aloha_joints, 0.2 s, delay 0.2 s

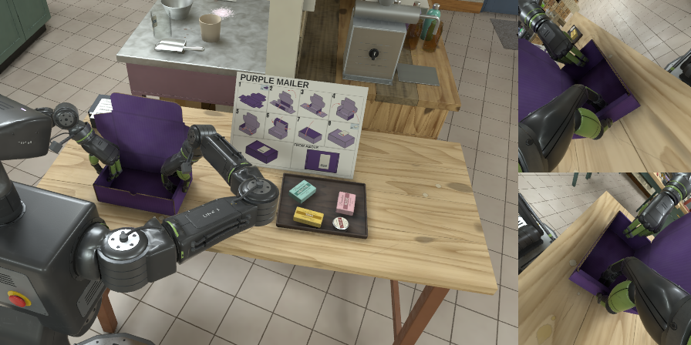R joints 81 40 -89 90 105 -66 -50, 475 -119 51, 1 -15 -99, -9 99 -15, 15, tips 16 34 123, 24 64 125, 7 65 125, -10 42 58, -22 41 52. L joints 73 44 -80 98 97 -63 -39, 459 117 44, 0 8 -100, -7 99 8, 3, tips 16 -38 123, 23 -56 124, 7 -56 124, -10 -43 56, -22 -42 51. Torso joints 364. Base. Camera -376 -567 1051, 70 17 -70, 28 -96 5
[1.277, 0.772, -1.404, 1.705, 1.695, -1.094, -0.674, 0.03, 0.016, -0.038, 0.123, 0.023, -0.056, 0.124, 0.007, -0.056, 0.124, -0.010, -0.043, 0.056, -0.022, -0.042, 0.051, 1.418, 0.691, -1.547, 1.573, 1.826, -1.151, -0.870, 0.16, 0.016, 0.034, 0.123, 0.024, 0.064, 0.125, 0.007, 0.065, 0.125, -0.010, 0.042, 0.058, -0.022, 0.041, 0.052, 0.364, 0.000, 0.000, 0.000]

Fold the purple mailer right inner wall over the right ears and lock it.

[1.272, 0.773, -1.410, 1.700, 1.689, -1.096, -0.676, 0.00, 0.023, -0.076, 0.099, 0.021, -0.043, 0.118, 0.006, -0.042, 0.117, -0.010, -0.043, 0.056, -0.021, -0.041, 0.052, 1.419, 0.679, -1.552, 1.570, 1.814, -1.156, -0.856, 0.25, 0.016, 0.030, 0.123, 0.024, 0.068, 0.125, 0.006, 0.069, 0.125, -0.010, 0.042, 0.058, -0.022, 0.041, 0.053, 0.364, 0.000, 0.000, 0.000]
